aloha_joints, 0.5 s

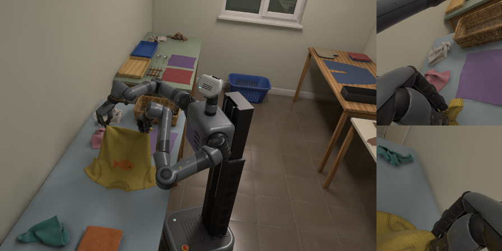R joints 45 80 -26 122 75 -76 36, 567 -242 1085, -1 -1 -100, 96 28 -1, 0, tips 16 37 124, 24 52 124, 6 50 126, -13 47 121. L joints 70 28 -48 129 70 -85 33, 359 -142 1086, -1 0 -100, -28 96 1, 0, tips 16 -38 124, 24 -53 125, 6 -52 126, -13 -48 120. Torso joints 624. Base. Camera 692 1213 2098, -33 -75 -57, -94 34 9
[1.226, 0.484, -0.838, 2.256, 1.225, -1.480, 0.569, 0.00, 0.016, -0.038, 0.124, 0.024, -0.053, 0.125, 0.006, -0.052, 0.126, -0.013, -0.048, 0.120, 0.783, 1.392, -0.457, 2.138, 1.313, -1.320, 0.621, 0.00, 0.016, 0.037, 0.124, 0.024, 0.052, 0.124, 0.006, 0.050, 0.126, -0.013, 0.047, 0.121, 0.624, 0.000, 0.000, 0.000]

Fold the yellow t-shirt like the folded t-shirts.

[1.429, 0.401, -0.700, 2.110, 1.386, -1.582, 0.600, 0.00, 0.021, -0.070, 0.109, 0.023, -0.035, 0.117, 0.006, -0.040, 0.120, -0.013, -0.048, 0.121, 0.952, 1.405, -0.377, 2.029, 1.476, -1.490, 0.545, 0.00, 0.020, 0.068, 0.110, 0.023, 0.035, 0.117, 0.006, 0.038, 0.119, -0.012, 0.048, 0.120, 0.624, 0.000, 0.000, 0.000]
